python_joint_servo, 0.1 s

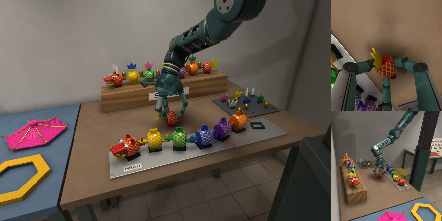R joints -43 37 31 38 -83 62, 359 349 831, 1 0 -100, 87 -49 1, 44, tips 0 -30 152, 25 14 152, -28 16 152. Torso joints 812. Base. Camera -263 226 1187, 86 19 -47, 19 -98 -5
arm.servo_j([-0.746, 0.646, 0.535, 0.660, -1.454, 1.089])
arm.gripper.move(0.044)
arm.move_thumb(0.000, -0.030, 0.152)
arm.move_index(0.025, 0.014, 0.152)
arm.move_middle(-0.028, 0.016, 0.152)
torso.move(0.812)
base.move(0.000, 0.000, 0.000)

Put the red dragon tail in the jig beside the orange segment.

arm.gripper.move(0.029)
arm.move_thumb(0.000, -0.022, 0.150)
arm.move_index(0.014, 0.008, 0.149)
arm.move_middle(-0.017, 0.010, 0.149)
base.move(0.000, 0.000, -0.001)
